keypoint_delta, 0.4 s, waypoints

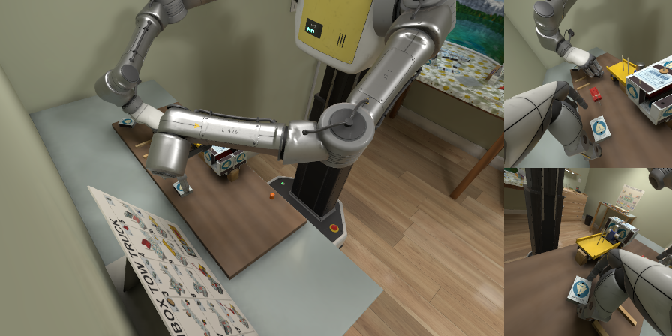R -244 651 785, 10 97 24, 92 0 -39, 30, tips 13 18 134, 16 81 135, 7 47 79, -11 44 70. L -161 602 554, 18 97 16, 65 1 -76, 52, tips 11 -4 134, 16 -98 136, 7 -47 80, -11 -44 71. Base. Camera 1535, 5 70 71, 100 -7 0

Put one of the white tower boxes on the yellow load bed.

R501483499515501495485501507t501519497i501482497m500500494r500500495 L492521502500499507506499500t500500500i500501500m500500500r500500500 B500500500
